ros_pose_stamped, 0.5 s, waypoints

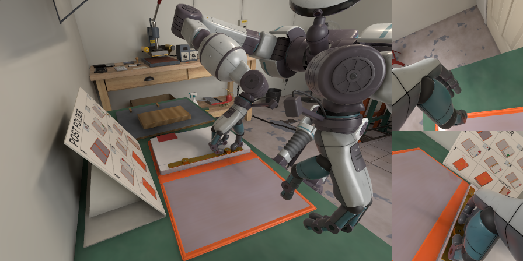R 608 -1 22, 0 0 -100, 98 -18 0, 15, tips 24 33 134, 26 83 135, 9 54 93. L 705 334 109, 10 -43 -90, 7 -90 44, 41, tips 22 -28 153, 30 -88 154, 6 -89 154. Base. Camera 1020 471 434, -46 -76 -46, -84 54 -5
right_pose: {position: {x: 0.6080, y: -0.0012, z: 0.0225}, orientation: {x: -0.767, y: -0.642, z: 0.003, w: 0.000}}
right_gripper: {position: 0.0150}
right_thumb: {thumb_x: 0.0244, thumb_y: 0.0332, thumb_z: 0.1336}
right_index: {index_x: 0.0256, index_y: 0.0827, index_z: 0.1352}
right_middle: {middle_x: 0.0087, middle_y: 0.0544, middle_z: 0.0927}
left_pose: {position: {x: 0.7049, y: 0.3342, z: 0.1089}, orientation: {x: 0.973, y: 0.048, z: 0.042, w: 0.223}}
left_gripper: {position: 0.0405}
left_thumb: {thumb_x: 0.0216, thumb_y: -0.0276, thumb_z: 0.1531}
left_index: {index_x: 0.0298, index_y: -0.0884, index_z: 0.1545}
left_middle: {middle_x: 0.0063, middle_y: -0.0887, middle_z: 0.1545}
base: {forward: 0.0000, left: 0.0000, turn_left: 0.000}

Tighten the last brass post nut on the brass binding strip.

right_pose: {position: {x: 0.6079, y: -0.0006, z: 0.0227}, orientation: {x: -0.748, y: -0.664, z: -0.003, w: 0.004}}
right_gripper: {position: 0.0151}
right_thumb: {thumb_x: 0.0245, thumb_y: 0.0331, thumb_z: 0.1336}
right_index: {index_x: 0.0255, index_y: 0.0817, index_z: 0.1352}
right_middle: {middle_x: 0.0087, middle_y: 0.0543, middle_z: 0.0923}
left_pose: {position: {x: 0.7053, y: 0.3337, z: 0.1087}, orientation: {x: 0.973, y: 0.048, z: 0.041, w: 0.222}}
left_gripper: {position: 0.0409}
left_thumb: {thumb_x: 0.0215, thumb_y: -0.0278, thumb_z: 0.1531}
left_index: {index_x: 0.0298, index_y: -0.0879, index_z: 0.1544}
left_middle: {middle_x: 0.0063, middle_y: -0.0885, middle_z: 0.1544}
base: {forward: -0.0009, left: -0.0004, turn_left: -0.001}
